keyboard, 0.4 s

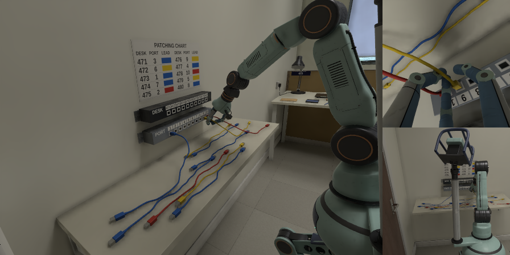R 88 307 948, -43 83 35, -86 -50 13, 10, tips 0 -8 147, 20 12 147, -8 5 147. Base. Camera 413, -2 33 94, 100 6 0

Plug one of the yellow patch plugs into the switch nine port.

> x6 index -9 -6 0
